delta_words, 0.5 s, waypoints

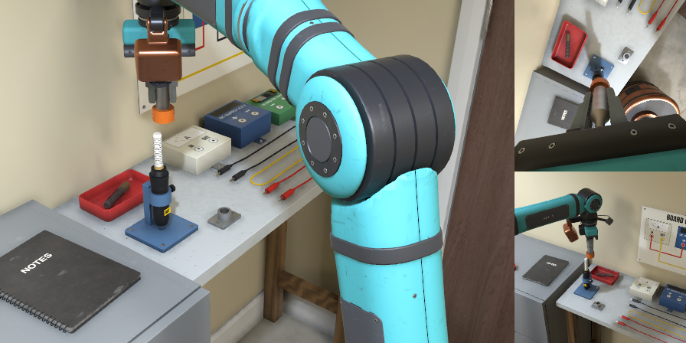R -145 462 1060, 0 100 1, 99 0 10, 22. Camera 723, 1 50 87, 100 -3 0

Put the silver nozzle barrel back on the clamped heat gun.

R left 10 down 10 near 18 ccw 9 close 22
